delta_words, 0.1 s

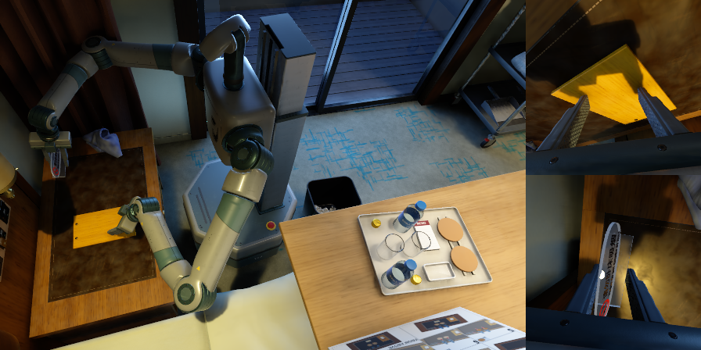R -718 1181 798, -17 98 -5, 95 18 26, 41. L -458 1246 580, -61 78 15, -23 0 -97, 80. Base. Camera 1769, 7 83 55, 100 -9 0

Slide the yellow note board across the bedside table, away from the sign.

R right 0 close 8 L right 32 down 5 near 49 ccw 2 tipright 1 open 1 B500500500
